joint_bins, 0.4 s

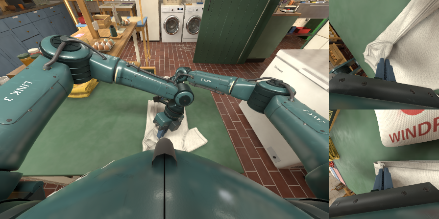R joints 75 18 -89 69 -78 53 42, 551 36 34, 5 59 -81, 1 -81 -59, 2. L joints 96 1 -113 95 107 -88 124, 326 17 45, -21 36 -91, 52 -74 -42, 3. Torso joints 371. Base. Head 0 50. Camera 106 0 475, 64 0 -77, 0 -100 0

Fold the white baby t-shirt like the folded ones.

127 129 129 128 129 128 126 12 126 125 128 122 130 126 127 2 128 128 128 128 128 128
